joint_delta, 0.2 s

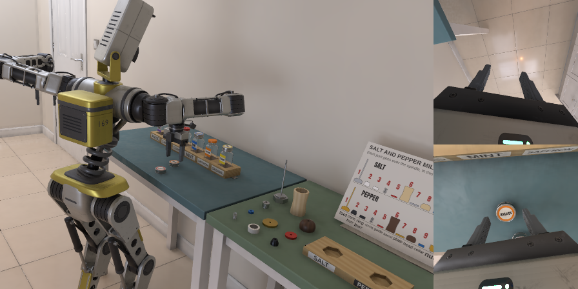R joints 96 38 -110 126 -96 74 98, 324 -117 43, 0 0 -100, -16 -99 0, 70. L joints 68 117 -68 99 -80 90 -148, 215 594 163, 0 0 -100, -74 67 0, 63. Torso joints 421. Base. Camera -984 -1035 644, 83 45 -32, 50 -86 10

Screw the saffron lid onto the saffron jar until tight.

R475496485492467485499500 B500500500
